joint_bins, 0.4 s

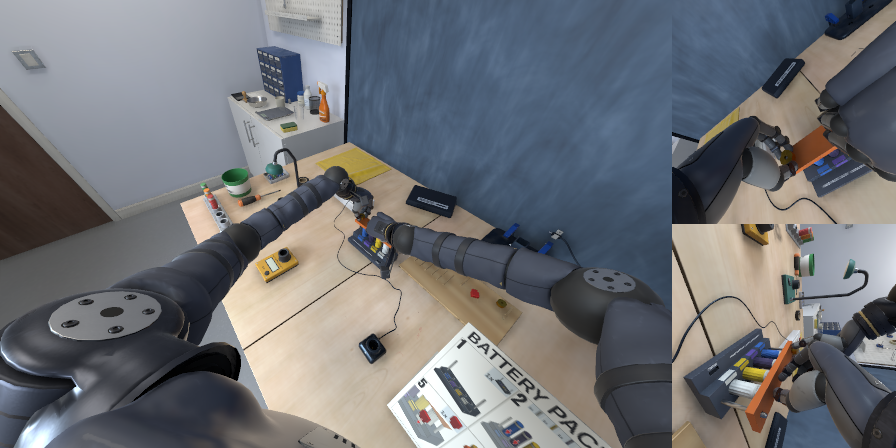R joints 80 -2 -115 64 31 -25 18, 646 147 116, 67 -8 -74, 12 99 0, 3, tips 14 34 125, 16 59 126, 6 44 74, -10 40 66, -21 39 59. L joints 49 30 -40 66 50 -59 -5, 690 247 116, 1 0 -100, -93 37 0, 12, tips 21 -34 123, 25 -63 126, 4 -60 124, -10 -42 57, -22 -41 51. Torso joints 713. Base. Head 29 46. Camera 119 39 686, 61 33 -72, 48 -88 0

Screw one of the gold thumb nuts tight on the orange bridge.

128 127 128 127 129 128 128 6 128 129 128 128 128 128 128 128 128 128 128 128 128 128 128 128 128 128 126 127 129 127 1 125 128 128 128 129 127 128 128 128 128 127 127 128 128 128 128 128 128 128 128 128
